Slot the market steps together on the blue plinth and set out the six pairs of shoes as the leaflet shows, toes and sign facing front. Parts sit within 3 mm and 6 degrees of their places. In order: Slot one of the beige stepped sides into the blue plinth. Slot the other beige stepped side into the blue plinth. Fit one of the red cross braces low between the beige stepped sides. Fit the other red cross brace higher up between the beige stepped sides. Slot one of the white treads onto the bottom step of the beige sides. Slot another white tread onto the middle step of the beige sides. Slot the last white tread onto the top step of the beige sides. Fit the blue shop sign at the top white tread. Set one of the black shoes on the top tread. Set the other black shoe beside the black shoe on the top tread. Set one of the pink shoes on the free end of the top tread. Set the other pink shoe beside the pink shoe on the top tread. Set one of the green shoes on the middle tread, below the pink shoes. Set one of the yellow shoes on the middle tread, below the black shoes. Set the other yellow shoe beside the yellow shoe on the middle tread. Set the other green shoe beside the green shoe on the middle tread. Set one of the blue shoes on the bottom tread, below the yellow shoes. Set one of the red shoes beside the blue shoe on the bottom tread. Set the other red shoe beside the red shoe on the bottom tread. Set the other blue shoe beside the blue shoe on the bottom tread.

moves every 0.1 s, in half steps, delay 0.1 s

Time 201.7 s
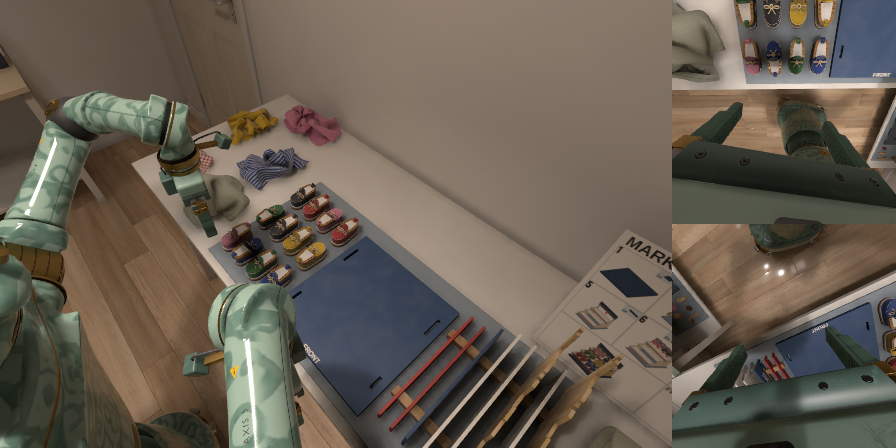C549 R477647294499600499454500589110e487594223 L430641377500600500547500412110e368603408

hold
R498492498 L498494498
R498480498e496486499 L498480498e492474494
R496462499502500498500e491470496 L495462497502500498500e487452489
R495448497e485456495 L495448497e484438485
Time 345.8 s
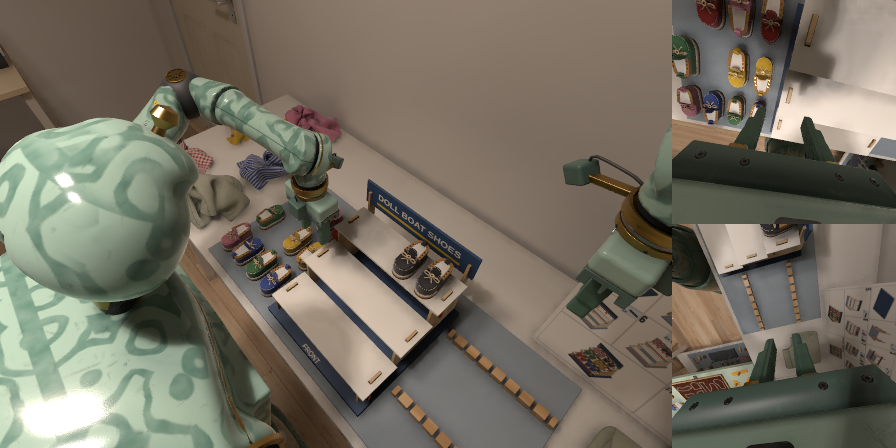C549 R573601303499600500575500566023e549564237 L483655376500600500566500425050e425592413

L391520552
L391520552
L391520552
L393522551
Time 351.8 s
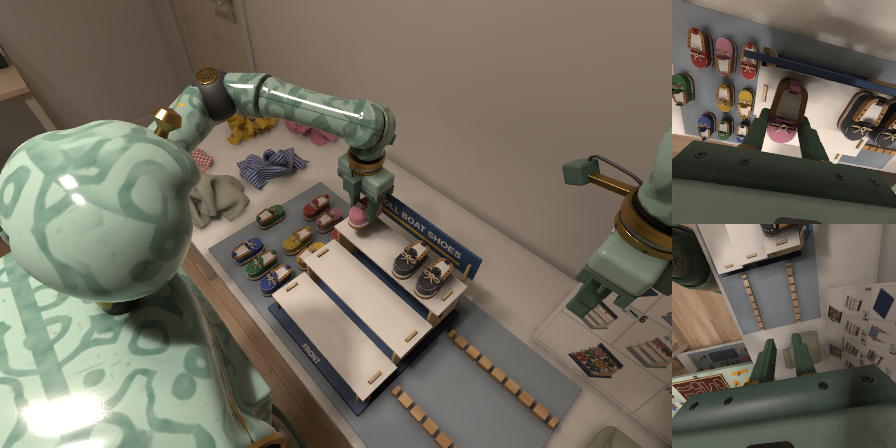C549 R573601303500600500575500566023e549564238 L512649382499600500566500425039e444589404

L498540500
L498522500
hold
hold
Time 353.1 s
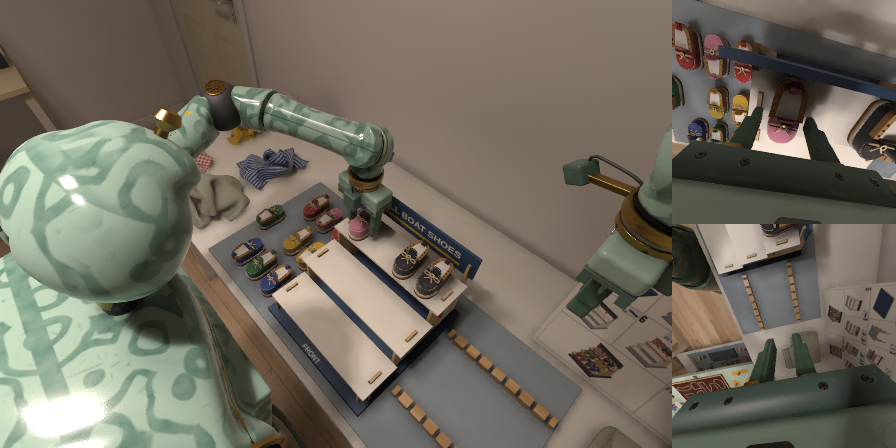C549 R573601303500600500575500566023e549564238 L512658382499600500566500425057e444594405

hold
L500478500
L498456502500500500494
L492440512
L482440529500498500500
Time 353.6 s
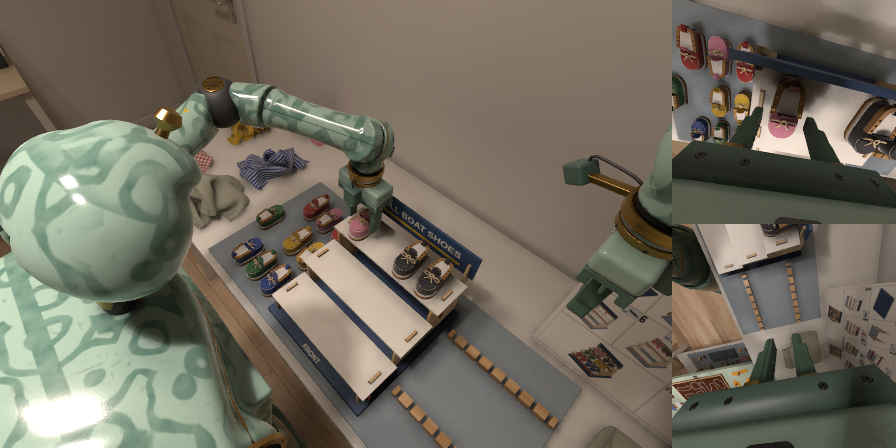C549 R573601303500600500575500566023e549564238 L512653383499600500566500425057e444591404

L467468561
L455502588500496500500
L450526602
L451540599500496500500
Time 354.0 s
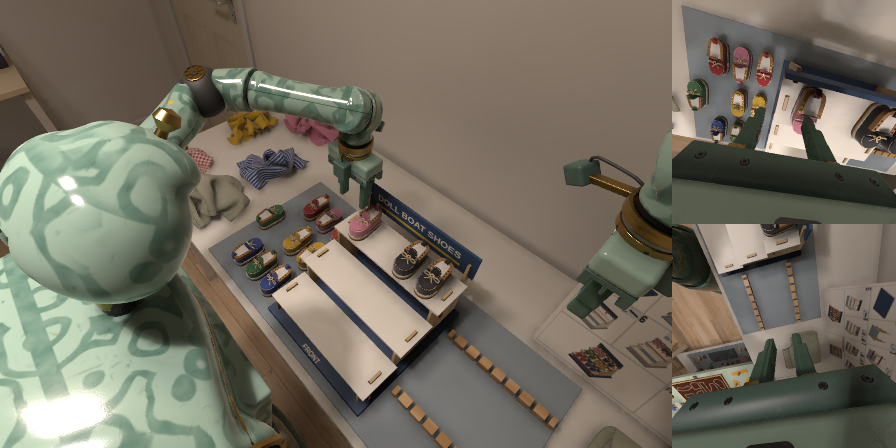C549 R573601303500600500575500566023e549564238 L506647395500600500568500426051e435589408

L455558590
L461574579502498500500
L469590562502498500500
L477600544
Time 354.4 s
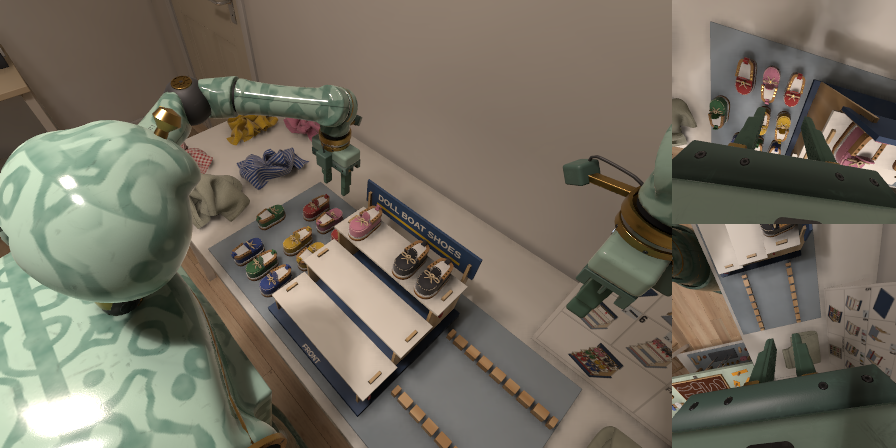C549 R573601303500600500575500566023e549564237 L497659414500600500569500428051e425598414

L487596525
L496584511
L500562502
L500542500
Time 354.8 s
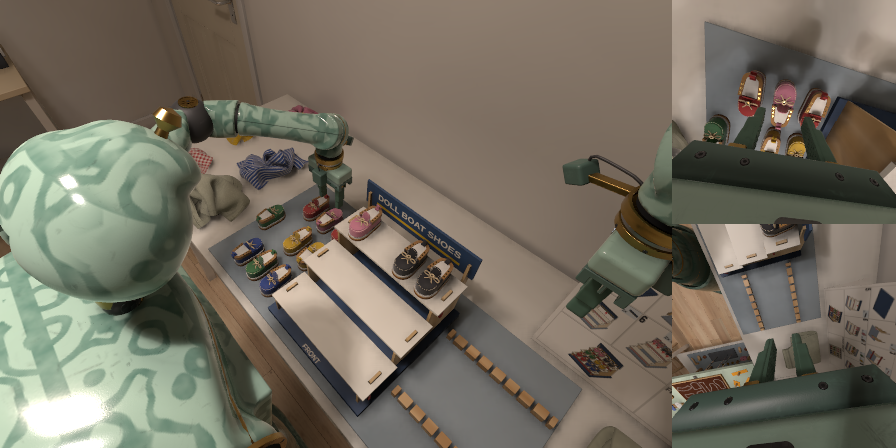C549 R573601303500600500575500566023e549564237 L493679421499600500570501428051e423609414

L500520498
hold
hold
hold
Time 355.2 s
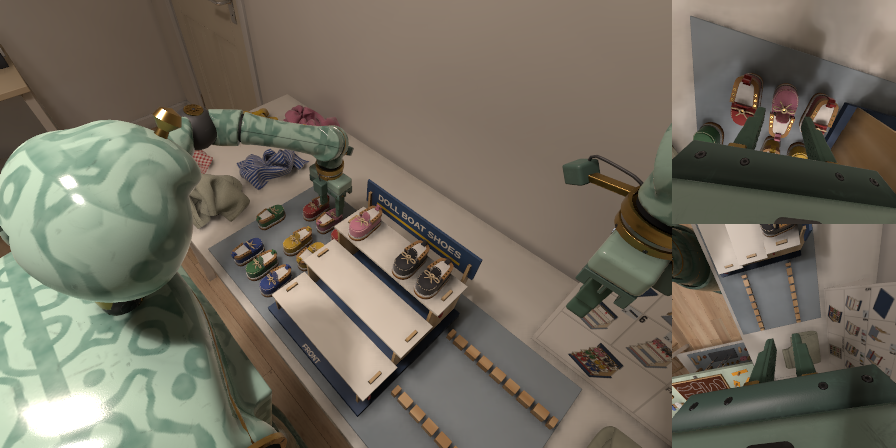C549 R573601303500600500575500566023e549564238 L493685421499600500570501428051e424612414

hold
L500512500
L500524498
L500534498
L498536500
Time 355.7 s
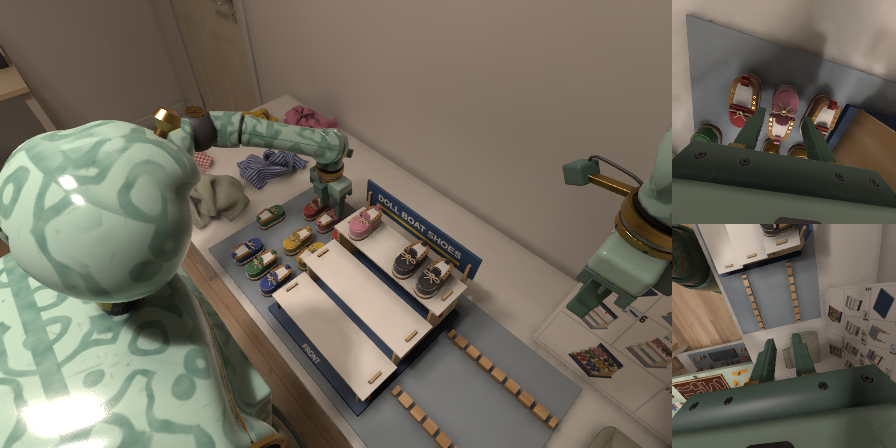C549 R573601303500600500575500566023e549564238 L493687421499600500570501428051e424614414

L498532498
L500524498
L500512500
hold
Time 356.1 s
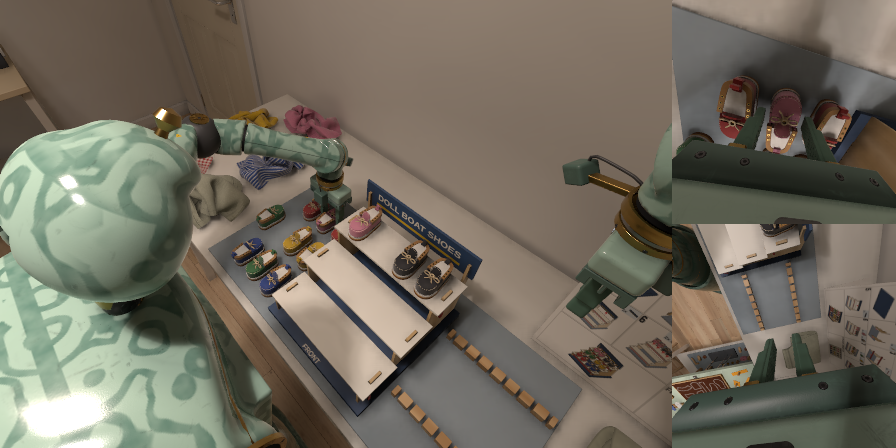C549 R573601303500600500575500566023e549564238 L493694421499600500570501428051e425617413

hold
L500498498500500502494
hold
L500498498500500500494
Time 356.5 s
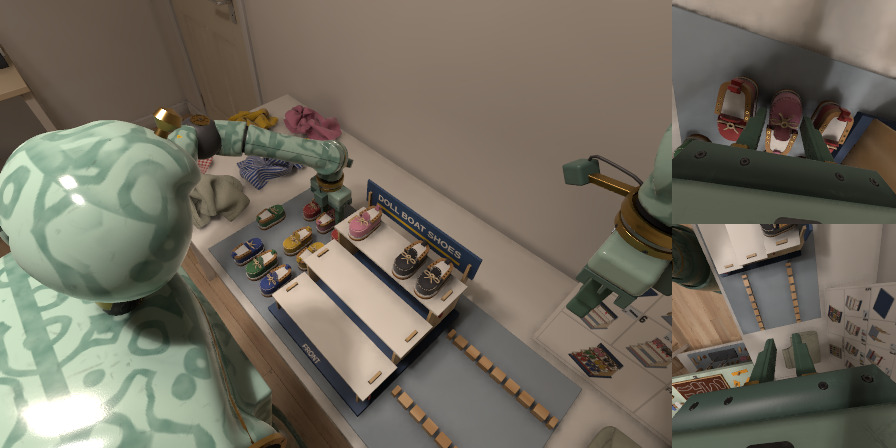C549 R573601303500600500575500566023e549564238 L493695421499600500570501428045e425618413

hold
L498500500500498500494
hold
hold
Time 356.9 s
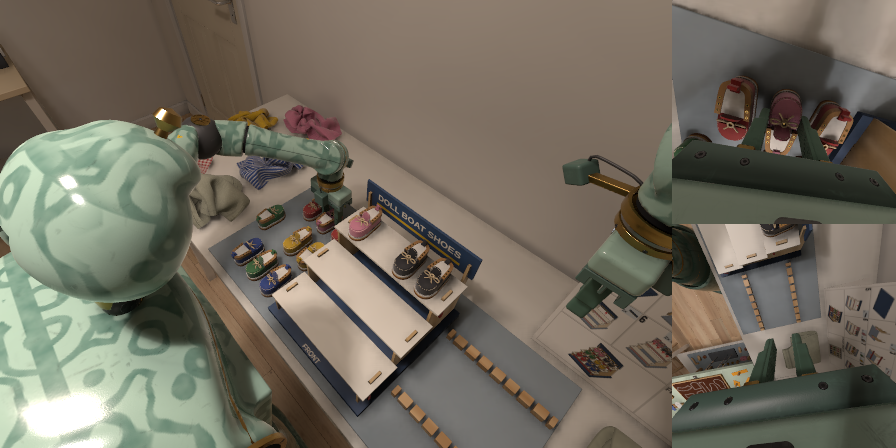C549 R573601303500600500575500566023e549564238 L493695421499600500570501429039e425618413

hold
L500476498
L500448498
L500416498500502500500
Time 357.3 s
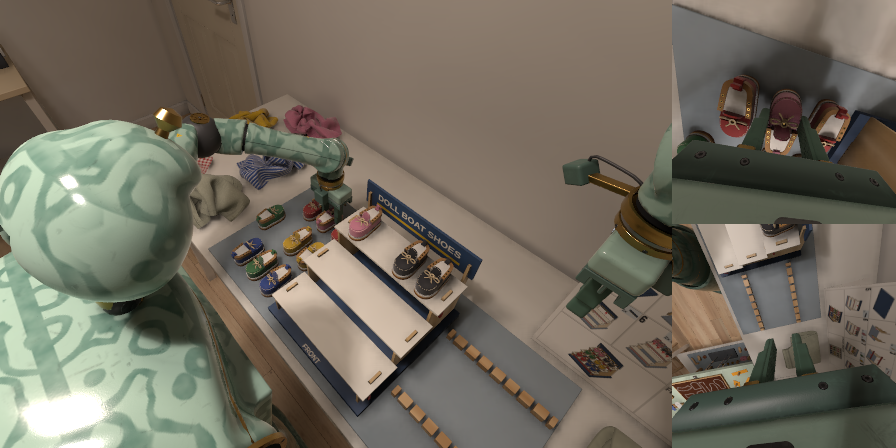C549 R573601303500600500575500566023e549564238 L493693421499600500570501429039e425617413

L500392498500504500500
L499376496500506500500
L501372494500510500500
L504372489500516500500
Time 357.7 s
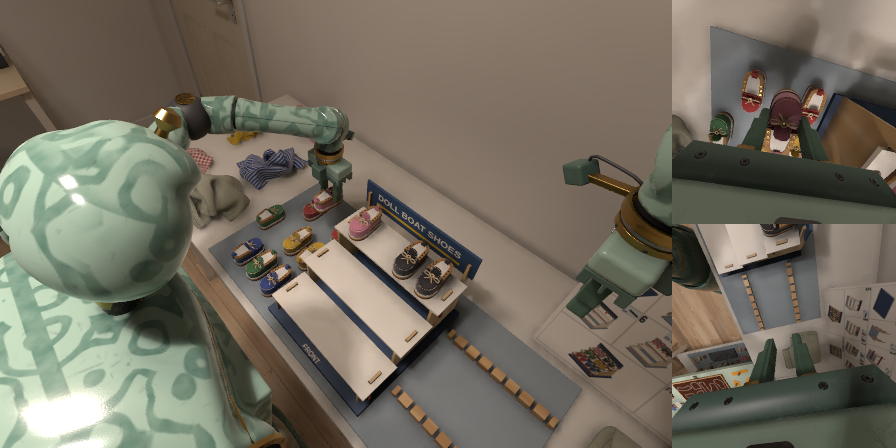C549 R573601303500600500575500566023e549564238 L493669420500600501568501426039e422606415

L505374487500524502500
L509378477498538502500
L516388470498554502500
L522422460500572500500
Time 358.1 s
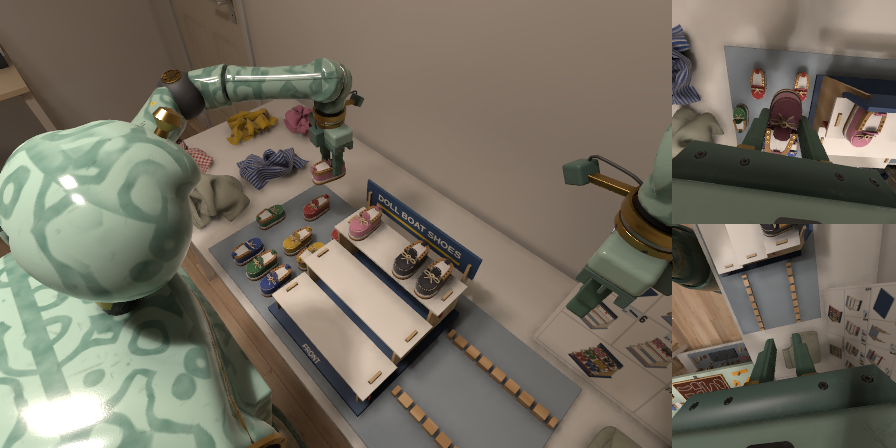C549 R573601303500600500575500566023e549564238 L495643417499600500549501413039e423593414

L526458453500584500500
L528484451500590500500
L530494450500590500500
L530498450500590500500
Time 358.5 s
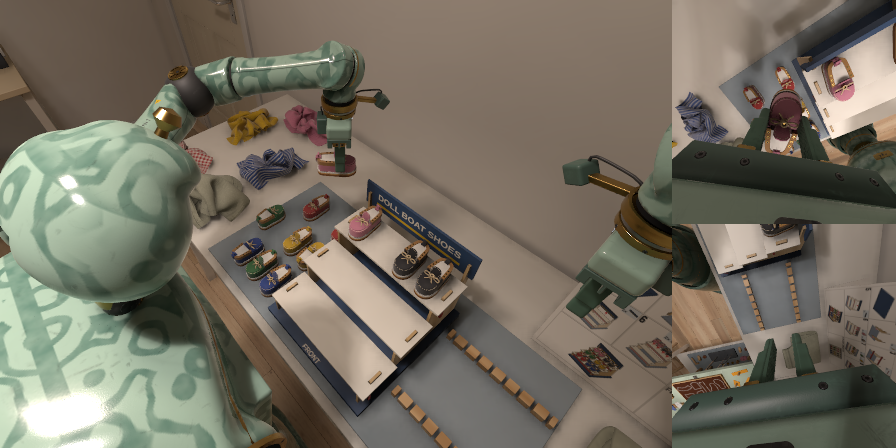C549 R573601303500600500575500566023e549564238 L501634407500600500489500401039e429590411

L528496451500592500500
L526496451500590500500
L528496451500590500500
L528498451500592502500
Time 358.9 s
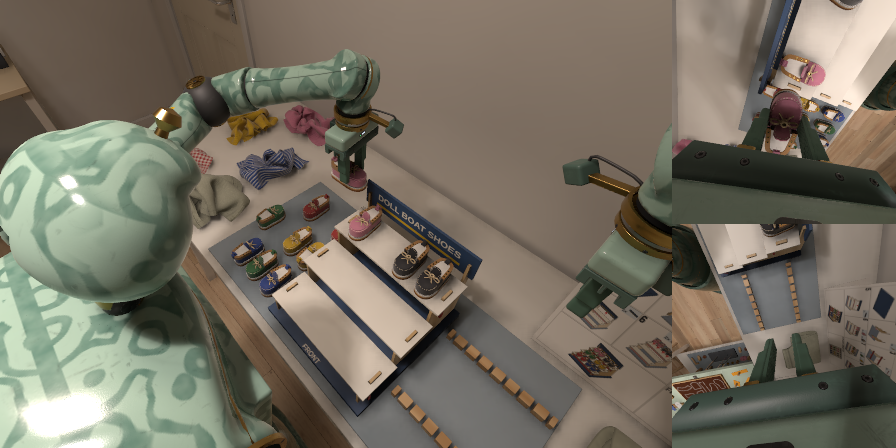C549 R573601303500600500575500566023e549564238 L507634397500600500430500429039e437594409

L528498451500592500500
L528496451500592500500
L528496451500592500500
L530496450500592500500e539510473
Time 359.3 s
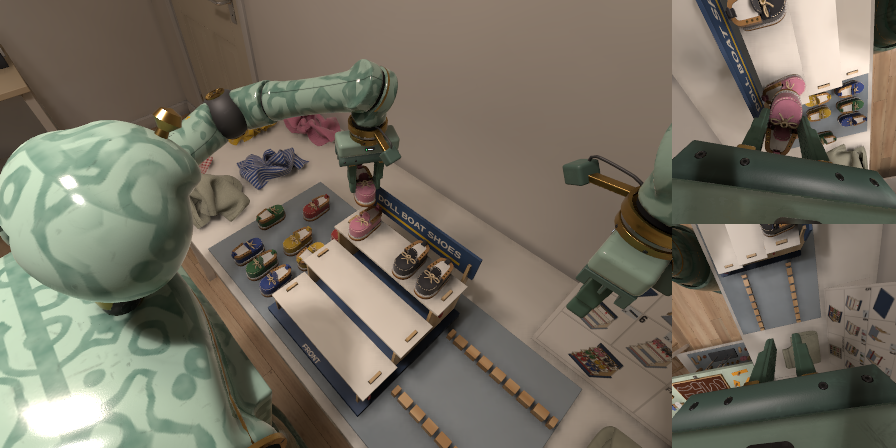C549 R573601303500600500575500566023e549564238 L513633386500600500401500489039e446598404

L528498451500590500500e538502471
L526496453500588500500e533496472
L525500455500582500500e529502475
L519512465500564500500e524512480
